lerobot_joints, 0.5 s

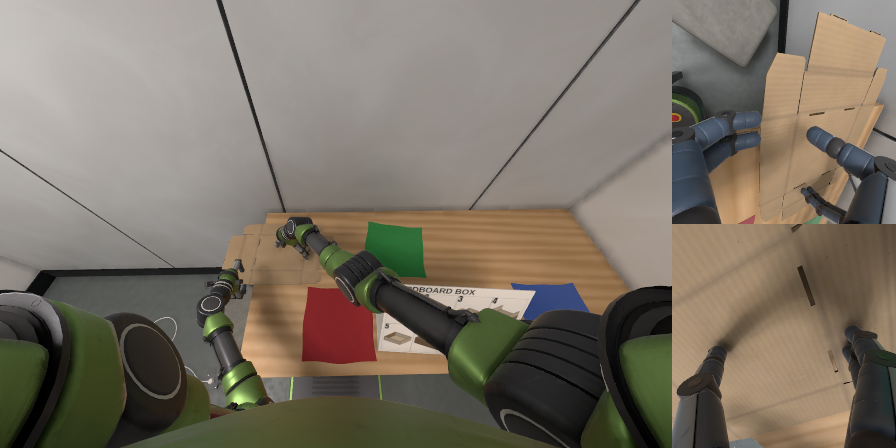R joints -37 40 30 33 -40 127, 569 192 17, 0 0 -100, -35 -94 0, 126, tips 0 -75 146, 12 73 147, -12 73 146. L joints 39 -21 105 62 -41 108, 429 368 48, 46 0 -89, 89 0 46, 44, tips 0 31 129, 12 -30 131, -12 -30 130. Torso joints 693. Base. Camera 103 0 907, 56 0 -83, -1 -100 0
{"right_j1.pos": -36.8, "right_j2.pos": 40.1, "right_j3.pos": 30.2, "right_j4.pos": 32.9, "right_j5.pos": -40.1, "right_j6.pos": 127.2, "right_grip.pos": 100, "right_thumb_x.pos": 0.0, "right_thumb_y.pos": -74.6, "right_thumb_z.pos": 145.9, "right_index_x.pos": 11.5, "right_index_y.pos": 73.0, "right_index_z.pos": 146.5, "right_middle_x.pos": -11.5, "right_middle_y.pos": 73.3, "right_middle_z.pos": 146.5, "left_j1.pos": 38.7, "left_j2.pos": -21.3, "left_j3.pos": 104.8, "left_j4.pos": 62.2, "left_j5.pos": -40.5, "left_j6.pos": 107.6, "left_grip.pos": 35, "left_thumb_x.pos": 0.0, "left_thumb_y.pos": 31.0, "left_thumb_z.pos": 129.1, "left_index_x.pos": 11.5, "left_index_y.pos": -29.7, "left_index_z.pos": 130.6, "left_middle_x.pos": -11.5, "left_middle_y.pos": -30.3, "left_middle_z.pos": 130.4, "t1.pos": 692.8, "forward.pos": 0.0, "left.pos": 0.0, "turn_left.pos": 0.0}

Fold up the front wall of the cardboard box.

{"right_j1.pos": -37.2, "right_j2.pos": 41.3, "right_j3.pos": 27.2, "right_j4.pos": 33.5, "right_j5.pos": -38.9, "right_j6.pos": 126.5, "right_grip.pos": 100, "right_thumb_x.pos": 0.0, "right_thumb_y.pos": -74.2, "right_thumb_z.pos": 145.8, "right_index_x.pos": 11.5, "right_index_y.pos": 71.7, "right_index_z.pos": 147.4, "right_middle_x.pos": -11.5, "right_middle_y.pos": 71.6, "right_middle_z.pos": 146.9, "left_j1.pos": 38.7, "left_j2.pos": -21.3, "left_j3.pos": 104.8, "left_j4.pos": 62.1, "left_j5.pos": -40.6, "left_j6.pos": 107.7, "left_grip.pos": 35, "left_thumb_x.pos": 0.0, "left_thumb_y.pos": 31.1, "left_thumb_z.pos": 129.0, "left_index_x.pos": 11.5, "left_index_y.pos": -30.0, "left_index_z.pos": 130.6, "left_middle_x.pos": -11.5, "left_middle_y.pos": -30.4, "left_middle_z.pos": 130.4, "t1.pos": 692.4, "forward.pos": -0.1, "left.pos": 0.0, "turn_left.pos": 0.0}
